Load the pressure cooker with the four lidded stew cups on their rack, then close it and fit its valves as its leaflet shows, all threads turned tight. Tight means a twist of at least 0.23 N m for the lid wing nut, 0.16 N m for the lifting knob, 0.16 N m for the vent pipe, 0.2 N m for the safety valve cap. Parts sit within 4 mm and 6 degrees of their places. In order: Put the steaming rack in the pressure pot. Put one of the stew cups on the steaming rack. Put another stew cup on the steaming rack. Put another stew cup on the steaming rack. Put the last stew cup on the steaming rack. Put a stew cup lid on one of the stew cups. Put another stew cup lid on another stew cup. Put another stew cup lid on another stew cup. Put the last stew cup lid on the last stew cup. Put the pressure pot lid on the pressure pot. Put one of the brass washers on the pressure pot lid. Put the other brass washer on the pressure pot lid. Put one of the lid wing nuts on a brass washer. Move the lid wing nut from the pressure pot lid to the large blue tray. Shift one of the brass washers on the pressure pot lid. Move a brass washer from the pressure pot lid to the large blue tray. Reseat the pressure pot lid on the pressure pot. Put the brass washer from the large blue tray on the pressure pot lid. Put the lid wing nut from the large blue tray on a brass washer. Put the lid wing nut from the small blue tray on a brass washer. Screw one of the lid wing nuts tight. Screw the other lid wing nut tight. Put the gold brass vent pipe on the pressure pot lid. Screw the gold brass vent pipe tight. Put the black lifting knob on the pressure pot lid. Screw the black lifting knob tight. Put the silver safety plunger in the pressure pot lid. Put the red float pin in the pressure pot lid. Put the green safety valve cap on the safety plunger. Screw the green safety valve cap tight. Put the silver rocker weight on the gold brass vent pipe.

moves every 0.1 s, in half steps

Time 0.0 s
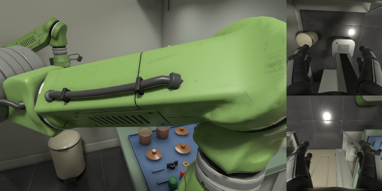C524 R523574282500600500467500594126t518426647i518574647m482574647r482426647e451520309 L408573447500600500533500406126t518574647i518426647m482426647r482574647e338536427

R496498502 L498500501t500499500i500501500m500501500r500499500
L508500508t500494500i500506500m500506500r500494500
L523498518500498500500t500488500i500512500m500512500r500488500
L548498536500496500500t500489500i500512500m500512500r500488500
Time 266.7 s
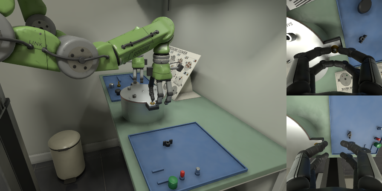C524 R517573406499600500532500405032t518476646i518524646m482523647r482476646e458521357 L493584485500600500499500600014t519516631i518486631m482494630r482506630e427538448

L499508498
hold
hold
Lt500496498i500506497m500504498r500496498
L497498499t500499499i500502499m500501499r500499499
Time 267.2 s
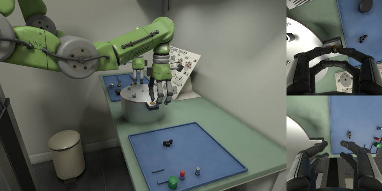C524 R517573406499600500532500405032t518476646i518524646m482523647r482476646e458521357 L494585485500600500499500600014t519516631i518486631m482494630r482506630e427538448

Lt500501500i500499500m500499500r500501500
L499496498m500499500r500501500
Lt500502500i500497500m500498500r500502500
L499496498t500505500i500494500m500490500r500510500
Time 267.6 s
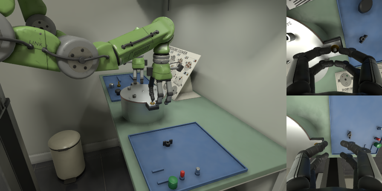C524 R517573406499600500532500405032t518476646i518524646m482523647r482476646e458521357 L494585485500600500499500600017t519517631i518484631m482492630r482508630e427538448

L497494499t500506500i500493500m500487501r500513501
L497492499t500503500i500496500
L497484499
L499478498r500503500
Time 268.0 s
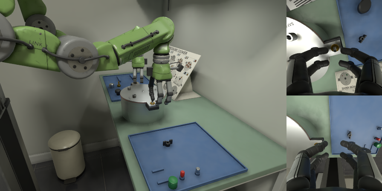C524 R517573406499600500532500405032t518476646i518524646m482523647r482476646e458521357 L493583485500600500499500600027t519522631i518479631m482480631r482520631e427537448

L500476500
L499478498
L497486499
hold
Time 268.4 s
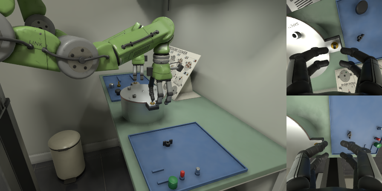C524 R517573406499600500532500405032t518476646i518524646m482523647r482476646e458521357 L494579485500600500499500600026t519521631i518479631m482479631r482521631e428536448

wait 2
Lt500502502i500498502m500498502r500502502
Lt500512510i500487510m500487510r500513510
Lt500527516i500468517m500467517r500532517
Lt500541513i500460514m500459514r500541514
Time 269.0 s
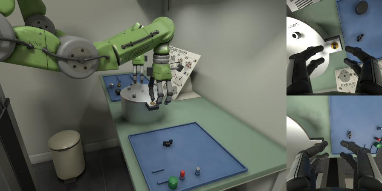C524 R517573406499600500532500405032t518476646i518524646m482523647r482476646e458521357 L494579485500600500499500600053t519534642i518465642m482466642r482535642e428536448

Lt500537506i500465506m500465506r500535506
Lt500525499i500476499m500476499r500524499
Li500488498m500488498
hold
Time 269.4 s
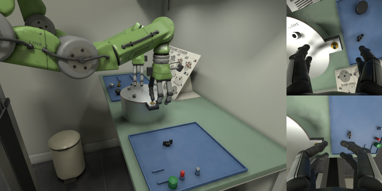C524 R517573406499600500532500405032t518476646i518524646m482523647r482476646e458521357 L494579485500600500499500600126t519573647i518427647m482427647r482573647e428536448

hold
L496486511500504500500t500490501i500505500m500505500r500495500
L492474527500512500500t500485501i500511500m500511500r500489500
L486468558499526498500t500488500i500511500m500511500r500489500
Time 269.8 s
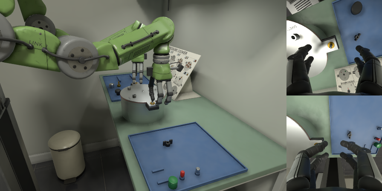C524 R517573406499600500532500405032t518476646i518524646m482523647r482476646e458521357 L493576489500600500505500600111t519562647i518435647m482435647r482565647e429535449

L480474585500540500500t500493499i500510499m500510499r500490499
L476498606500550500500t500496499i500510499m500510499r500490499
L475530609500552500500t500496500i500510500m500510500r500489500
L477566588500540500500t500495500i500512500m500512500r500488500
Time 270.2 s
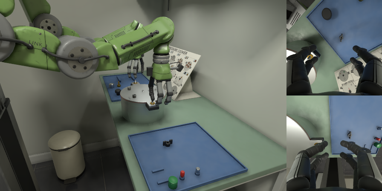C524 R517573406500600500532500405032t518476646i518524646m482523647r482476646e458521357 L489578510500600499537501593093t519556647i518447647m482447647r482553647e431530459

L485588561502528499500t500494500i500512500m500512500r500488500
L490592533504516498500t500493500i500512500m500511500r500488500
L495580513t500492500i500512500m500512500r500488500
L496558502t500492500i500512500m500512500r500488500
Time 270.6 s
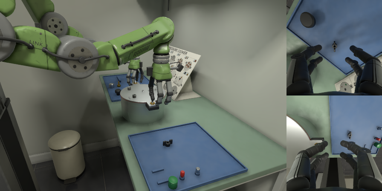C524 R517573407500600500532500405032t518476646i518524646m482523647r482476646e458521357 L487594517499600499547501588072t519548647i518460647m482459647r482540647e431532464

L498540496t500492500i500512500m500512500r500488500
L501522497t500492500i500512500m500512500r500488500
L500512496t500489500i500505500m500505500r500495500
L499502498t500488500i500505500m500505500r500495500
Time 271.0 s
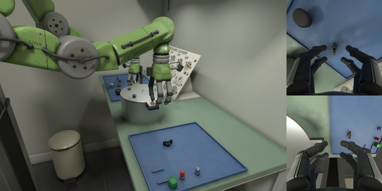C524 R517573406499600500532500405032t518476646i518524646m482523647r482476646e458521357 L487600517500600500546500589046t519535647i518473647m482472647r482527647e431533463

Lt500488500i500503500m500504500r500497500
Lt500499499i500505499m500505499r500496499
Lt500496499i500510498m500510498r500490498
Lt500496500i500501500m500501500r500499500
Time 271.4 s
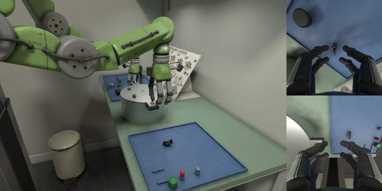C524 R517573406499600500532500405032t518476646i518524646m482523647r482476646e458521357 L487600517500600500546500589032t519528646i518480646m482480646r482520646e431533463

Lt500496500i500503500m500503500r500497500
Lt500500501i500496501m500496501r500504501
Lt500499501
Lt500499500
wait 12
L498506496500498500500t500496500i500505500m500505500r500495500
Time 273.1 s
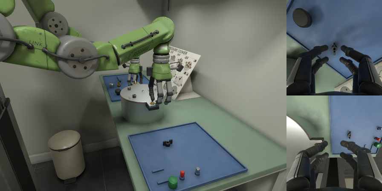C524 R517573406499600500532500405032t518476646i518524646m482523647r482476646e458521357 L487600517500600500546500589031t519524646i518477647m482477647r482523646e431533463

L498514496500496500500
L497524497500494500500t500496500i500505500m500505500
L497528499t500496500i500505500m500505500r500495500
L497524499t500496500i500505500m500505500r500495500
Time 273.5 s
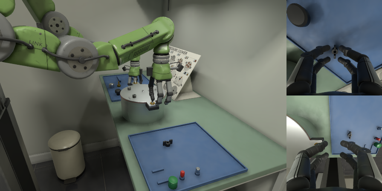C524 R517573406499600500532500405032t518476646i518524646m482523647r482476646e458521357 L487606516500600500543500590019t519518646i518483647m482483647r482517646e431534463

L499518498t500496500i500505500m500505500
Lt500496500i500505500m500505500r500495500
L499502498t500496500i500505500m500505500r500495500
Lt500496500i500505500m500505500r500495500
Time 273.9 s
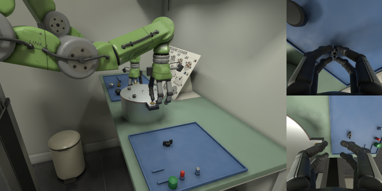C524 R517573406499600500532500405032t518476646i518524646m482523647r482476646e458521357 L487608516500600500543500590008t519513646i518489647m482489647r482512647e432534464

Lt500496500i500505500m500505500r500495500
Lt500496500i500505500m500505500r500495500
Lt500498501i500505500m500501500r500500499
Lt500489495i500517491m500517491r500483491
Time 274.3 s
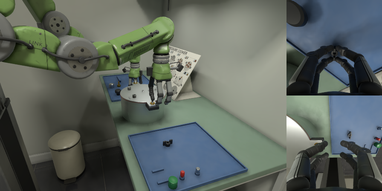C524 R517573406499600500532500405032t518476646i518524646m482523647r482476646e458521357 L487608516500600500543500590003t519511647i518492648m482491647r482510647e431534464

Lt500478487i500532479m500533479r500468479
Lt500470480i500541467m500542468r500458469
Li500540469m500540469r500459470
Lm500540470r500460471
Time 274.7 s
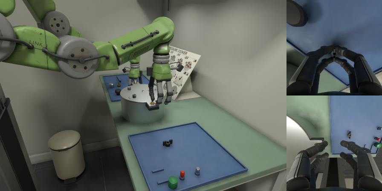C524 R517573406499600500532500405032t518476646i518524646m482523647r482476646e458521357 L487608516500600500543500590000t519508646i518493646m482493646r482508645e431534464

L499492498t500473482
L498484496
L499474498
L497470499
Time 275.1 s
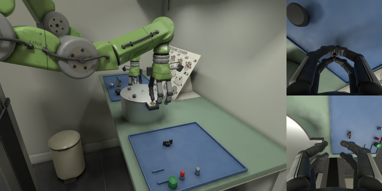C524 R517573406499600500532500405032t518476646i518524646m482523647r482476646e458521357 L487604516500600500543500590000t519508645i518493646m482493646r482508645e431534463

L499470498
L498476496
L499484498
hold
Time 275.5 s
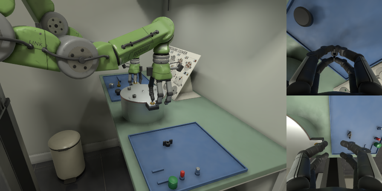C524 R517573406499600500532500405032t518476646i518524646m482523647r482476646e458521357 L487601516500600500543500590000t519508645i518493646m482493646r482508645e431534463

hold
hold
L500486489
L504470479
L507450466
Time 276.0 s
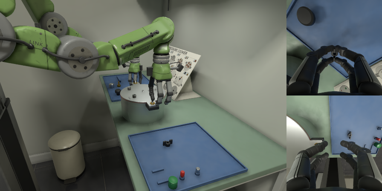C524 R517573407499600500532500405032t518476646i518524646m482523647r482476646e458521357 L488598515500600500543500590000t519508645i518493646m482493646r482508645e431534462

L511434454
L516418441
L520412429498502501500
L524418414498504501500
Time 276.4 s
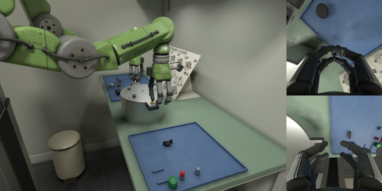C524 R517573406499600500532500405032t518476646i518524646m482523647r482476646e458521357 L490583504501600500544499590000t519508645i518493646m482493646r482508645e430533456

L525432407
L524452409499502503500
L522470419499502503500
L516490441
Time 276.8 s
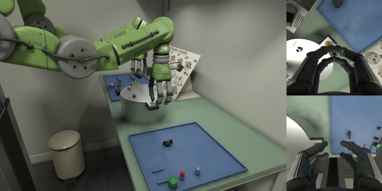C524 R517573406499600500532500405032t518476646i518524646m482523647r482476646e458521357 L495572486500600501545499589000t519508645i518493646m482493646r482508645e430532449

L508502464498502501500
L501506482t499473482i500540468r500461472
L499504492
L498500496
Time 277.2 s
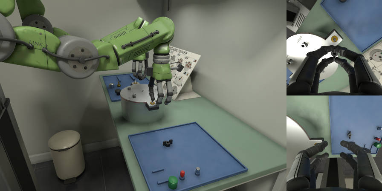C524 R517573406499600500532500405032t518476646i518524646m482523647r482476646e458521357 L496573481500600500546500589000t518508645i518493646m482493646r482508645e430532447

hold
hold
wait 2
L494500501
L489500505
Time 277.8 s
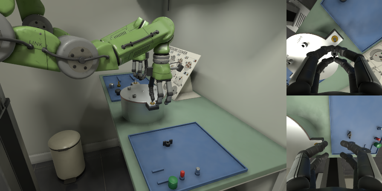C524 R517573406499600500532500405032t518476646i518524646m482523647r482476646e458521357 L496573481500600500546500589000t518509645i518494646m482493646r482508645e430532447

L482500508
L478500509
L473502509
L473502509
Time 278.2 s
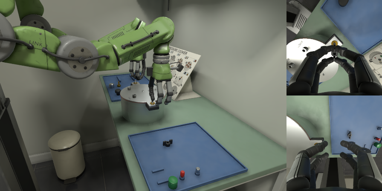C524 R517573406499600500532500405032t518476646i518524646m482523647r482476646e458521357 L493574483500600500546500589000t518509645i518494646m482493646r482508645e427533447

L479500507
L485502504
L492504501
L496506500
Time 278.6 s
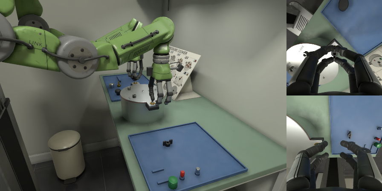C524 R517573406499600500532500405032t518476646i518524646m482523647r482476646e458521357 L489575485500600500546500589000t518509645i518494646m482493646r482508645e425534447

L497508499
L499510498
L499510498
L499508498
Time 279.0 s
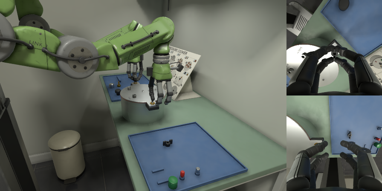C524 R517573406499600500532500405032t518476646i518524646m482523647r482476646e458521357 L489577485500600500546500589000t518509645i518494646m482493646r482508645e425535447

L499506498
hold
hold
R503500492 L499502498t500478487i500532478m500532479r500469481
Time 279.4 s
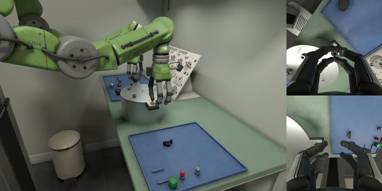C524 R516573406500600500532500405032t518476646i518524646m482523647r482476646e458521357 L489577485500600500546500589000t518509645i518494646m482493646r482508645e425535447

R507504482 Lt500492496i500512494m500512494r500488495
R513526464 L499500498t500501500i500500501m500500501r500500501
R518554451 Lt500501500i500499500m500499500r500501500
R522576440499500498500 Lt500502500i500499500m500499500r500501500
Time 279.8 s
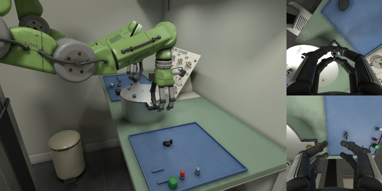C524 R519579400499600500532501405032t518476646i518524646m482523647r482476646e457523354 L489577485500600500546500589003t518511646i518492647m482491647r482510646e425535447

R525584437 L499500498t500502500i500499499m500499499r500502499
R521582441e495524483 L499496498t500506500i500493500m500493500r500505500
R514570452e497518488 L497490499t500512501i500484500m500485500r500513500
R509552470 L493478505t500516501i500481500m500481500r500517501
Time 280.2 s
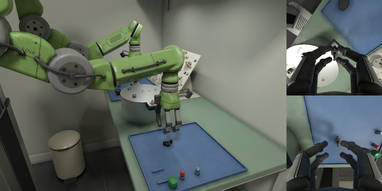C524 R523594390499600500532500405032t518476646i518524646m482523647r482476646e456528351 L489577485500600500546500589011t518515646i518488646m482487646r482513646e425534447

R504534483 L486468517500498500500t500516500i500482500m500483500r500517500
R501516493 L469462546500494500500t500509500i500489500r500511500
R499506498 L449466574500488500500
Re501504502 L436480599500484500500e487474536
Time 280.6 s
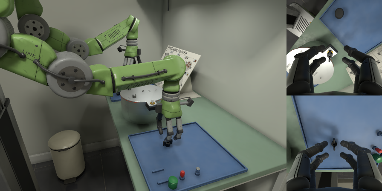C524 R524600386500600500532500405032t518476646i518524646m482523647r482476646e456530350 L485570491500600500544500590047t518532646i518469646m482469646r482531646e424531450

L428496611500484500500
L424510617500484500500
L423518615502484499500
R499498498500502500500 L425522615503482501500
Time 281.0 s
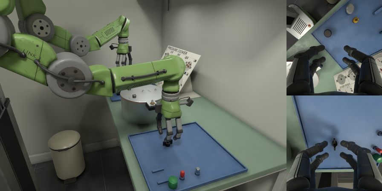C524 R524600387500600500532500405032t518476646i518524646m482523647r482476646e456530350 L469571517500600499532501595048t518532646i518468646m482468646r482532646e421528460

L426526612503482501500
R499498498500500500500 L433526603503486501500
L442524588502488499500
L458518564502490499500
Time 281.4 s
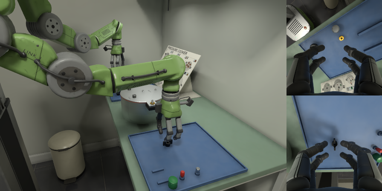C524 R524600387500600500532500405032t518476646i518524646m482523647r482476646e456530350 L456577539500600499521501598048t518532646i518468646m482468646r482532646e420526473

L472512540
L486506517504496500500
hold
hold
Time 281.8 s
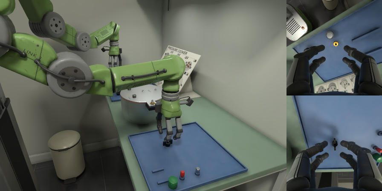C524 R524600387500600500532500405032t518476646i518524646m482523647r482476646e456530350 L452579545500600500518500598048t518532646i518468646m482468646r482532646e419526476

L501496497
R499502498t500502500i500498500m500497500r500502500
R499508498t500505500i500496500m500495500r500504500
R500514496500498500500i500496500m500495500
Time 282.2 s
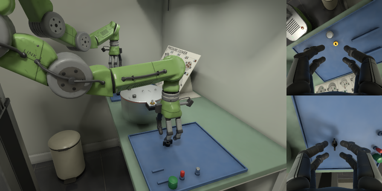C524 R524601387500600500532500405028t518478646i518523646m482521647r482477646e456530350 L453579545500600500518500598048t518532646i518468646m482468646r482532646e419526476

R499522494500496500500t500505500i500496500m500495500r500504500
R499530494t500505500i500496500m500495500r500504500
R500530496t500505500i500496500m500495500r500504500
R501522497t500505500i500496500m500495500r500504500
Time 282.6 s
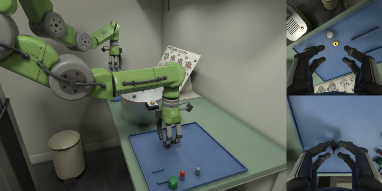C524 R524606386500600499534500406017t518485646i518518646m482515647r482482646e457532351 L453579545500600500518500598048t518532646i518468646m482468646r482532646e419526476

R499510498t500505500i500496500m500495500r500504500
Rt500505500i500496500m500495500r500504500
Rt500505500i500496500m500495500r500504500
Rt500505500i500496500m500495500r500504500
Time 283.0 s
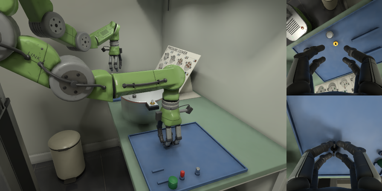C524 R524608386500600500533500406006t518491647i518513646m482510647r482487646e457532351 L453579545500600500518500598048t518532646i518468646m482468646r482532646e419526476

Rt500505500i500496500m500495500r500504500
Rt500499500i500501500m500495500r500502500
Rt500511494i500483492m500483491r500516492
Rt500522486i500468481m500469479r500532481
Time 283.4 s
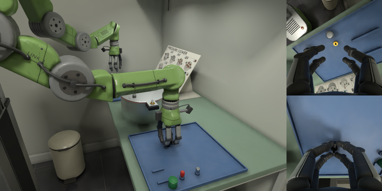C524 R524608386500600500533500406003t518493646i518511646m482506647r482488647e457532351 L453579545500600500518500598048t518532646i518468646m482468646r482532646e419526476

Rt500530479i500459470m500460467r500542469
Rt500529480i500461472m500461469r500540471
R499496498t500528481
R499492498r500539472
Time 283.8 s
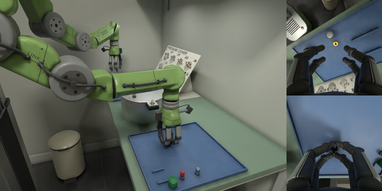C524 R524608386500600500533500406000t519495645i518510645m482505646r482490645e457532351 L453579545500600500518500598048t518532646i518468646m482468646r482532646e419526476

R499486498
R499478498
R499470498
R499470498
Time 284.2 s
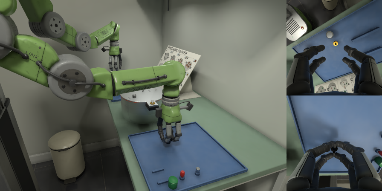C524 R524604386500600500533500406000t519495645i518510645m482505646r482490645e456531350 L453579545500600500518500598048t518532646i518468646m482468646r482532646e419526476

R498478496
R499486498
hold
hold
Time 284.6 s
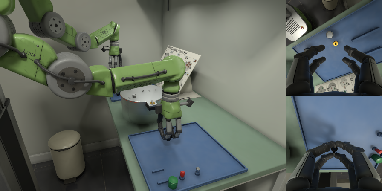C524 R524601386500600500533500406000t519495645i518510645m482505646r482490645e456530350 L453579545500600500518500598048t518532646i518468646m482468646r482532646e419526476

hold
R494488507500504500500 L508488488500496500500t500495500i500505500m500505500r500495500
R486472517502510499500 L518476475500488500500t500489500i500511500m500511500r500489500
R477452534502518499500 L536470452500472500500t500488500i500512500m500512500r500489500
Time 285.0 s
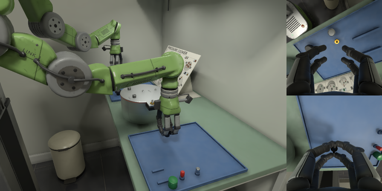C524 R523598388500600500531500405000t519495645i518510645m482505646r482490645e456530350 L454576543500600500514500599039t518527647i518472646m482472647r482528646e419526474

R465436545501526502500 L551474430498456501500t500488500i500512500m500512500r500488500
R459420561501534502500 L567476413498442501500t500488500i500512500m500512500r500488500
R454414570501538502500 L576478402500436500500t500499500i500503500m500502500r500497500
R449416578500542500500 L582482397500434500500t500491496i500513495m500513495r500487495
